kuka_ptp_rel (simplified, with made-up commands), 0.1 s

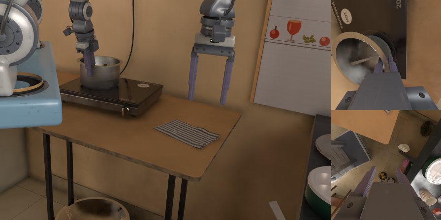R joints 1 24 110 0 46 -61, 680 -190 252, 0 0 -100, 87 -49 0, 60. L joints 49 32 138 1 -6 -90, 513 455 133, 18 21 -96, -62 -73 -28, 16. Torso joints 752. Camera 339 -823 488, 33 87 -36, 94 -33 8

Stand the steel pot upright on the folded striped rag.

R: PTP_REL {A1 0.04, A2 -0.05, A3 0.06, A4 0.02, A5 -0.02, A6 -0.05}
L: PTP_REL {A1 -0.49, A2 -2.39, A3 0.30, A4 0.70, A5 2.06, A6 -0.64}
L: GRIP(0.0)
